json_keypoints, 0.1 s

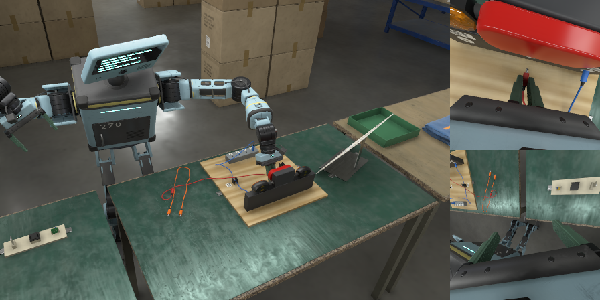R 418 -305 1165, 4 40 -91, 35 -86 -37, 110. L 563 575 868, 39 6 -92, 15 -99 0, 11. Base. Camera 1623 -102 1897, -75 31 -58, 36 93 4
{"right": {"points": [412.3, -354.0, 1274.9, 395.1, -249.3, 1189.1, 440.2, -361.5, 1141.5]}, "left": {"points": [515.4, 567.0, 978.5, 565.0, 559.3, 868.4, 560.3, 589.7, 868.5]}, "base": [0.0, 0.0, 0.000]}

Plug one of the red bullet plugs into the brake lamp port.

{"right": {"points": [412.6, -354.2, 1274.6, 395.3, -249.4, 1188.9, 440.4, -361.6, 1141.2]}, "left": {"points": [530.1, 567.8, 972.5, 578.9, 564.5, 862.5, 576.2, 584.6, 862.5]}}
